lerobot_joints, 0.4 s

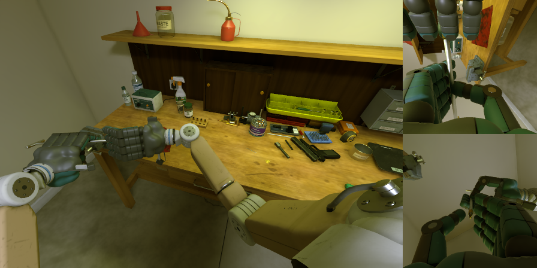R joints 25 4 84 85 -61 -141, 634 24 290, 40 91 0, -87 38 33, 21, tips 0 -25 180, 43 22 183, 14 22 183, -14 22 183, -43 22 183. L joints 19 6 109 23 -65 -14, 670 140 249, 81 -36 -46, -42 19 -89, 0, tips 0 -25 152, 43 -45 185, 14 -45 185, -14 -45 185, -43 -45 185. Torso joints 687. Camera 96 -39 694, 67 -36 -65, -46 -89 0
{"right_j1.pos": 24.8, "right_j2.pos": 4.4, "right_j3.pos": 84.5, "right_j4.pos": 85.5, "right_j5.pos": -60.6, "right_j6.pos": -140.6, "right_grip.pos": 13, "right_thumb_x.pos": 0.0, "right_thumb_y.pos": -24.5, "right_thumb_z.pos": 180.3, "right_index_x.pos": 42.7, "right_index_y.pos": 21.9, "right_index_z.pos": 183.4, "right_middle_x.pos": 14.2, "right_middle_y.pos": 21.9, "right_middle_z.pos": 183.4, "right_ring_x.pos": -14.2, "right_ring_y.pos": 21.9, "right_ring_z.pos": 183.4, "right_little_x.pos": -42.7, "right_little_y.pos": 21.9, "right_little_z.pos": 183.4, "left_j1.pos": 18.6, "left_j2.pos": 6.1, "left_j3.pos": 108.7, "left_j4.pos": 23.3, "left_j5.pos": -64.7, "left_j6.pos": -14.0, "left_grip.pos": 0, "left_thumb_x.pos": 0.0, "left_thumb_y.pos": -24.8, "left_thumb_z.pos": 152.3, "left_index_x.pos": 42.7, "left_index_y.pos": -44.6, "left_index_z.pos": 185.1, "left_middle_x.pos": 14.2, "left_middle_y.pos": -44.6, "left_middle_z.pos": 185.1, "left_ring_x.pos": -14.2, "left_ring_y.pos": -44.6, "left_ring_z.pos": 185.1, "left_little_x.pos": -42.7, "left_little_y.pos": -44.6, "left_little_z.pos": 185.1, "t1.pos": 686.6}

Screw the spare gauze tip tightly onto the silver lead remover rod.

{"right_j1.pos": 25.1, "right_j2.pos": 4.6, "right_j3.pos": 84.2, "right_j4.pos": 85.7, "right_j5.pos": -60.6, "right_j6.pos": -161.5, "right_grip.pos": 13, "right_thumb_x.pos": 0.0, "right_thumb_y.pos": -24.8, "right_thumb_z.pos": 180.3, "right_index_x.pos": 42.7, "right_index_y.pos": 21.9, "right_index_z.pos": 183.9, "right_middle_x.pos": 14.2, "right_middle_y.pos": 21.9, "right_middle_z.pos": 183.3, "right_ring_x.pos": -14.2, "right_ring_y.pos": 22.2, "right_ring_z.pos": 183.4, "right_little_x.pos": -42.7, "right_little_y.pos": 21.9, "right_little_z.pos": 183.9, "left_j1.pos": 18.6, "left_j2.pos": 6.1, "left_j3.pos": 108.7, "left_j4.pos": 23.3, "left_j5.pos": -64.7, "left_j6.pos": -14.0, "left_grip.pos": 0, "left_thumb_x.pos": 0.0, "left_thumb_y.pos": -30.0, "left_thumb_z.pos": 148.5, "left_index_x.pos": 42.7, "left_index_y.pos": -36.7, "left_index_z.pos": 184.0, "left_middle_x.pos": 14.2, "left_middle_y.pos": -36.7, "left_middle_z.pos": 184.0, "left_ring_x.pos": -14.2, "left_ring_y.pos": -36.7, "left_ring_z.pos": 184.0, "left_little_x.pos": -42.7, "left_little_y.pos": -36.7, "left_little_z.pos": 184.0, "t1.pos": 686.6}
